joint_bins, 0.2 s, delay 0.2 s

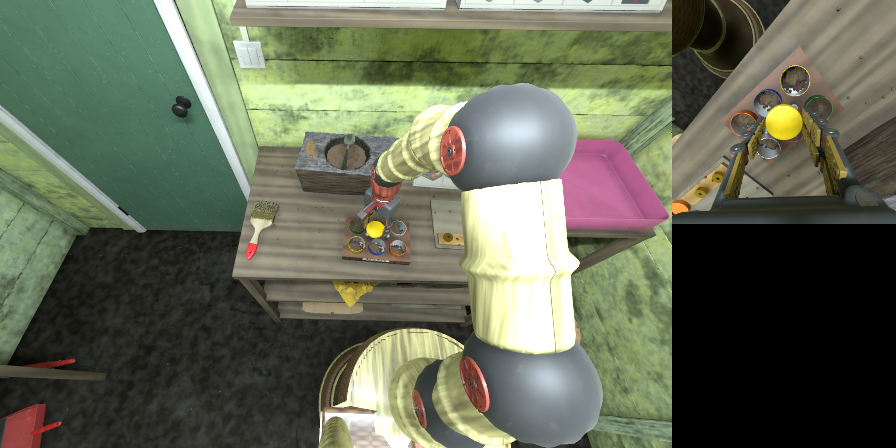R joints -10 7 40 100 -1 32 52, 506 79 911, 0 -1 -100, 67 75 0, 59. Torso joints 244. Base. Head 2 60. Camera 44 195 1718, 50 1 -86, 3 -100 0

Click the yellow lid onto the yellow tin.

125 128 128 128 128 128 131 86 128 128 128 128 128 128
